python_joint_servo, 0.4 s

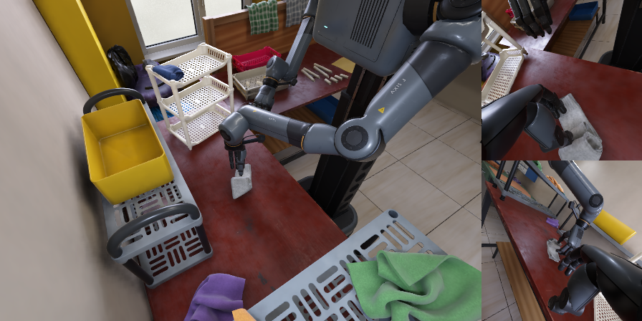R joints -55 47 -23 117 -35 6 45, 227 -219 101, 21 14 -97, 80 54 25, 52, tips 17 13 123, 27 81 125, 6 81 124, -16 81 121. L joints 38 11 -72 77 50 -69 -46, 420 -67 51, 16 36 -92, 39 83 40, 35, tips 17 -21 123, 26 -72 125, 6 -72 125, -15 -72 121. Torso joints 801. Base. Camera 666 444 743, -29 -59 -75, -88 47 -3
right.servo_j([-0.963, 0.821, -0.404, 2.045, -0.611, 0.106, 0.791])
right.gripper.move(0.052)
right.move_thumb(0.017, 0.013, 0.123)
right.move_index(0.027, 0.081, 0.125)
right.move_middle(0.006, 0.081, 0.124)
right.move_ring(-0.016, 0.081, 0.121)
left.servo_j([0.662, 0.187, -1.260, 1.338, 0.867, -1.205, -0.807])
left.gripper.move(0.035)
left.move_thumb(0.017, -0.021, 0.123)
left.move_index(0.026, -0.072, 0.125)
left.move_middle(0.006, -0.072, 0.125)
left.move_ring(-0.015, -0.072, 0.121)
torso.move(0.801)
base.move(0.000, 0.000, 0.000)

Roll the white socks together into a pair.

right.move_thumb(0.017, 0.013, 0.124)
right.move_index(0.027, 0.082, 0.124)
left.servo_j([0.601, 0.256, -1.129, 1.372, 1.089, -1.119, -1.027])
left.gripper.move(0.034)
left.move_index(0.026, -0.073, 0.124)
